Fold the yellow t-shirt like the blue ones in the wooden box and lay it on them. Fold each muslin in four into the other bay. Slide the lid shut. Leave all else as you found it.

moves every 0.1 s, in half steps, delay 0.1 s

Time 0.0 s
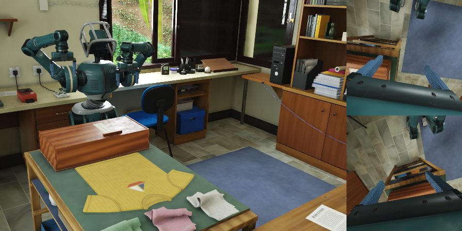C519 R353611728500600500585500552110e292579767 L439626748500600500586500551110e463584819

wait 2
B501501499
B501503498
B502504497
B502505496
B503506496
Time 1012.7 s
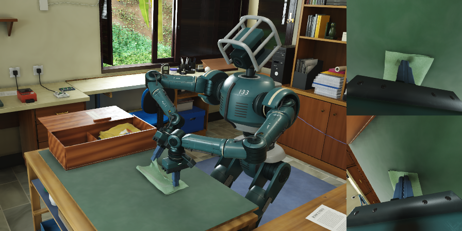C519 R486684615452581466566559546002e480605692 L513687566500600509415504448000e581627528

L526500511
L526500511499500502500
L524498510
L524498510499500502500
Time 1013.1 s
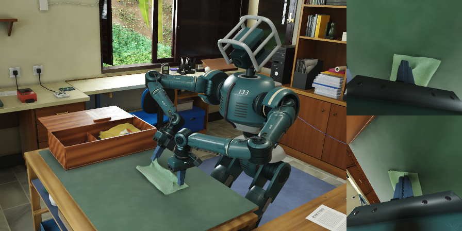C519 R486684615452581466566559546002e480605692 L518687568498600508415502448000e584627527

L522498509496500503500
L521494508
L519490507499500502500
L518486505498500504500
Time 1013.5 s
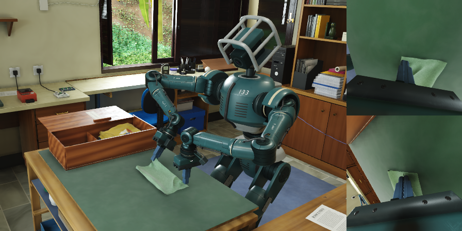C519 R486684615452581466566559546002e480605692 L523686570496600506415500448000e588627525

L516484504498500504500
L512484504
L508486502499500502500
L504492500
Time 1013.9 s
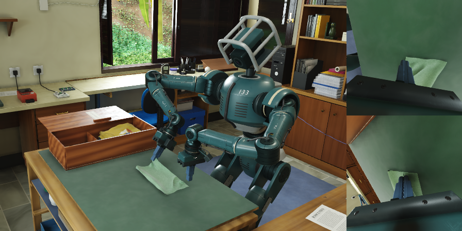C519 R486684615452581466566559546002e480605692 L526683571494600505415497448000e590626523

hold
hold
R500500500500500500510 L500498500500500500510
R500500500502500501508 L504492497500502500506
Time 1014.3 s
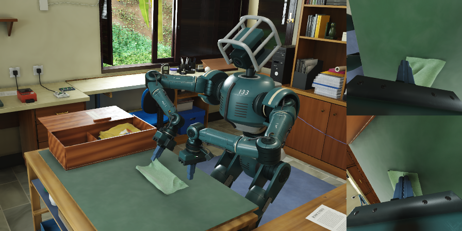C519 R486684615452581466566559546002e480605692 L526682571493600504415497448000e590625523

R500500500502500501521 L507482495498502499508
L513472491498502499500
R500498500500500500519 L518462487498504499507
R504498502 L521458481498506499500
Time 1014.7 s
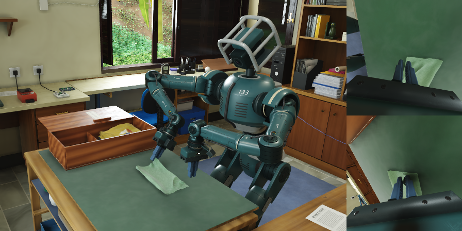C519 R486684615452581467566559547009e480605691 L529677570494600504414496449013e591623522

R504496504500500500520 L522456478497506496507
R507496508501500498500 L524456474499506497500
R512494508 L525458472499504497506
R515492510501500498500 L526460471499504497500
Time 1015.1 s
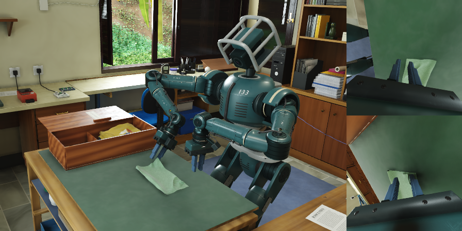C519 R487683616452581467566558547029e480604692 L533667564495600503412497453025e596619519

R515490510502500496500 L527460469499506497504
R512488508502500496500 L526462466499506497500
R509484505504500497500 L527464464499506497504
R509480500505506494500 L528462463499506497500
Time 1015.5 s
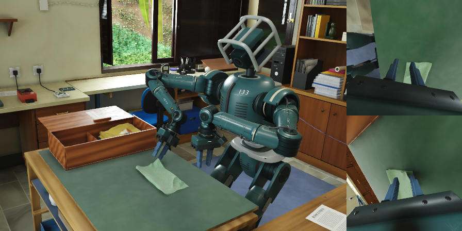C519 R490681618454583468567556548029e480603694 L539659557497600502410498457034e603614517

R509474496505514489500 L530460459499506497504
R512468490507522486500 L529460456497506496500
R513464487508526484500 L531462457497504496500
R515466483509528482500e505472455 L529468461499504497500
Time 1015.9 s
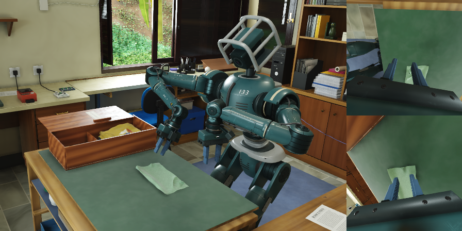C519 R493674616459589479579546540029e481598689 L546649547499600501408500461039e613610515

R515470483508530484500e505476455 L524472465499506497500
R514478480505530485500e504484462 L518480473
R513486479505528487500 L514486480498504499500
R509490478504526488500 L511488483
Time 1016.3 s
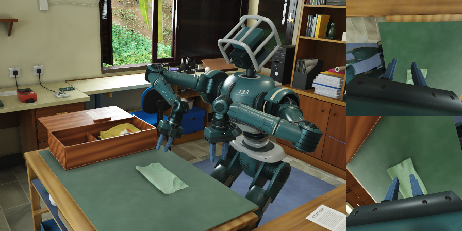C519 R496669612466594492591535523029e481594680 L551645541500600500406500465039e619608514

R510492476501526489500 L511490483500502500500
R509494473501528489500 L510492485500504500500
R507494472501528489500 L509492487
R506494470498526490500 L508494488500502500500
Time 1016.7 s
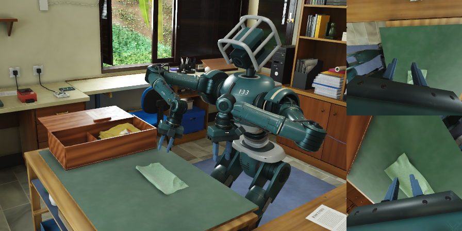C519 R498667606473596499596527505029e482595673 L553643538500600500406500467039e622608514

R507496468498526490503 L507494490500502500500
R506496465500528491500 L507494490
R505496464500528491500 L507494490500502500500
R506496465497528492500 L506496492500504500500
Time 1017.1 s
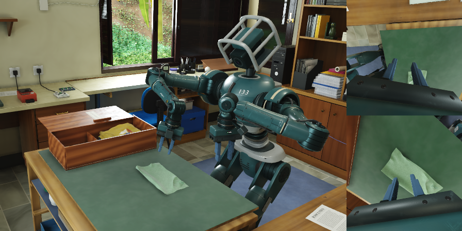C519 R499666600479598504597522487032e483596667 L554642536500600500405500468039e623607514

R505498467497528492500 L505496494
R505498467496528494500e511498470 L505496494500502500500
R506498465496528494500 L505496494
R508498466496528494500 L504496493500502500500
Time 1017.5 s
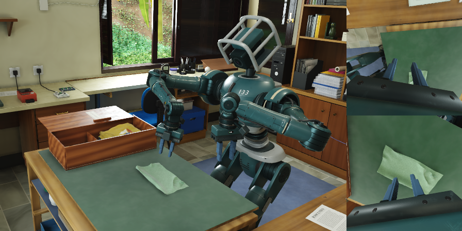C519 R500666592486599506592515464032e486597659 L556641534500600500405500470039e625607514

R510502467496528494500 L504496493
R507504468497528496500 L503496495500502500500
R508504466497528496500 L504496496
R510506467496528496500 L504498496500502500500
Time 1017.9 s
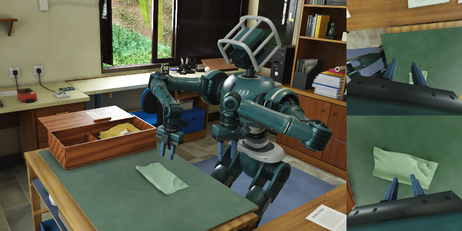C519 R502666585491599507583512445032e488599652 L556640533500600500404500471039e626607514

R510510467496528496503 L503498495500502500500
R508512466496528496500 L502498496500502500500
R509512464496528496500 L502498496500502500500
R509512469497526496500 L502498496
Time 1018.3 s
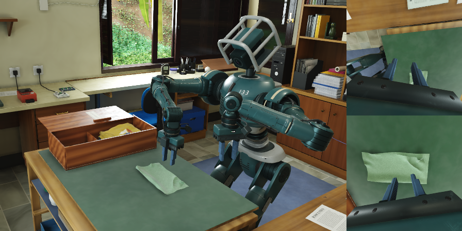C519 R504669577495600506569507428035e491602646 L557639532500600500404500473039e627607514

R509510473498522499500 L501498498500502500500
R506510479498518499500
R504508484498514499500
R502504492 L500500500
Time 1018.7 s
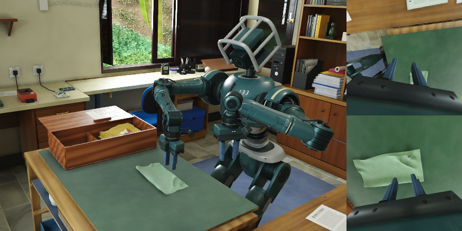C519 R506670573497600505559506420035e493603643 L557639532500600500404500474039e627607514

hold
hold
R496504500
R490510502497500501500
R487516504e495504506
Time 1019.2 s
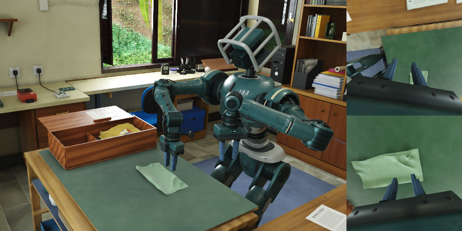C519 R505671572497600505558506419035e493605642 L557639532500600500404500474039e627607514

R486520506498500499500e494506508
R486524506498500499500e494510508
R486528506496500498500e492512512
R487530504
